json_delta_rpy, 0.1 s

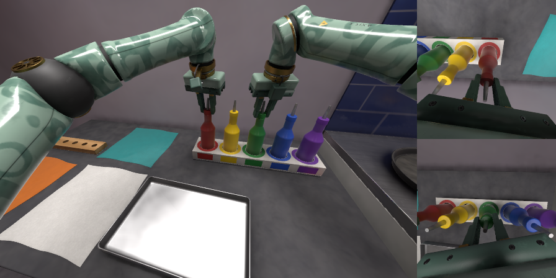R 672 -69 1048, 24 7 -97, 26 -97 0, 27. L 664 108 1051, 26 -5 -96, 21 98 1, 27. Base. Camera 225 18 1234, 81 16 -56, 20 -98 0

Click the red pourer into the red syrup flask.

{"right": {"position": {"x": 0.1, "y": 0.2, "z": -1.7}, "grip": 0.00}, "left": {"position": {"x": 0.5, "y": 0.2, "z": -1.7}, "grip": 0.00}}
